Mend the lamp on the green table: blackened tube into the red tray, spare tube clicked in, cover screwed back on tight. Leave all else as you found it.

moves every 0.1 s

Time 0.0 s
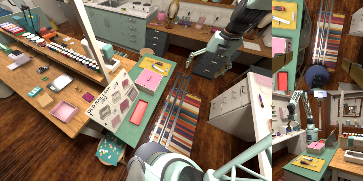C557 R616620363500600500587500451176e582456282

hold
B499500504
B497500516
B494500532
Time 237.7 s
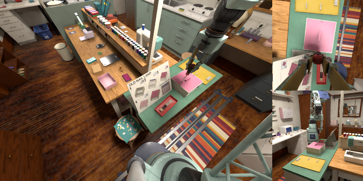C557 R604622374500600500563500422031e578459289

R500498501500458500500
R500498500500459500500
R499498500500459500500
R499498500500459500500
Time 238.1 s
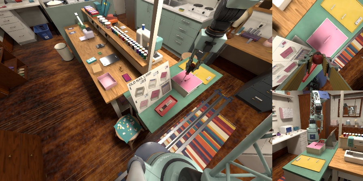C557 R603622374500600500596500472031e577459289

R499498501500459500500
R499498500500459500500
R499498500500458500500
R499498500500458500500
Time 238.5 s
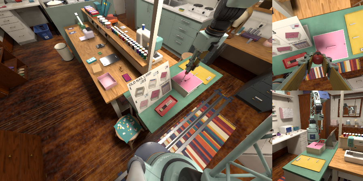C557 R603621374500600500595500532031e577459289

R499498500500458500500
R499499500500458500500
R499499499500458500500
R499498499500459500500
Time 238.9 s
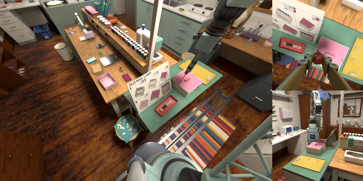C557 R603620374500600500558500581031e577458288

R499498499500459500500
R499498499500459500500
R500499498500461500500
R500499498500474500500
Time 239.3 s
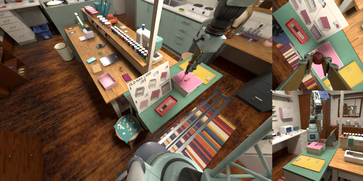C557 R602620373500600500503500600031e577458288

R500499499500489500500
hold
hold
R504508499
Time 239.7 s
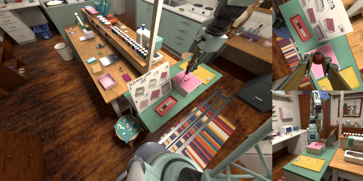C557 R602619373500600500493500600031e576458287

R507514498
R506516499
R502512499
R500509500
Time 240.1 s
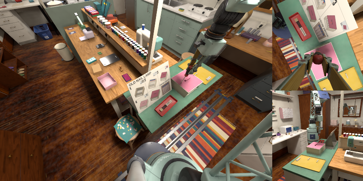C557 R604625373500600500494500600031e579460291

R500507500
R499504500
R499504500500502500500
R499503500500517500500
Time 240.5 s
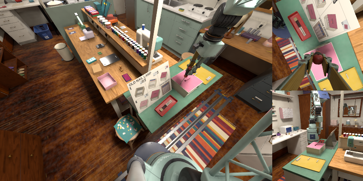C557 R604627373500600500495500600031e579461292

R499503499500533500500
R499503499500541501500
R499502499500542500500
R499502500500543500500
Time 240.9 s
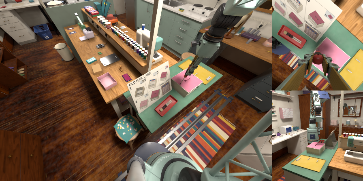C557 R604627372500600500546500589031e578460291

R499502500500543500500
R499502500500543501500
R499502500500543501500
R498502500500543500500
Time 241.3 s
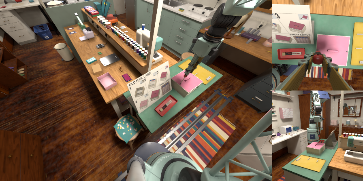C557 R603627372500600500589500545031e578460292

R498502500500542500500
R499502501500542500500
R500502501500542501500
R500502501500543501500
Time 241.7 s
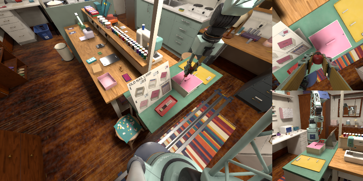C557 R603627373501600499599499485031e578461292

R499502501501543501500
R499502501500543500500
R499502502500543500500
R500502501500543500500
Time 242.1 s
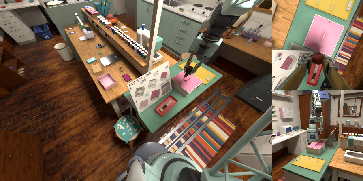C557 R602627373501600499571499430031e578461292

R501502501501542501500
R501502501501542501500
R501502502500543500500
R500502501500543500500
